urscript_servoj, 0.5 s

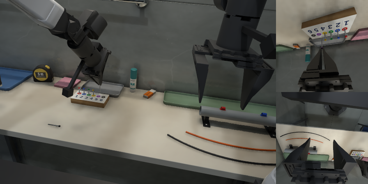R joints 8 0 101 79 89 8, 284 -260 200, -1 2 -100, 0 100 2, 75. L joints 28 34 97 7 100 12, 531 75 66, 66 -15 -73, 20 98 -1, 4. Camera -55 -148 382, 86 12 -49, 18 -98 7
servoj([0.1358, 0.0006, 1.7700, 1.3774, 1.5496, 0.1310]) # right
rq_move(0) # right
servoj([0.4872, 0.5870, 1.6941, 0.1308, 1.7516, 0.2166]) # left
rq_move(241) # left

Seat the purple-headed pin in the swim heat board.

servoj([0.4782, 0.5063, 1.7913, 0.1101, 1.6335, 0.1320]) # left
rq_move(255) # left
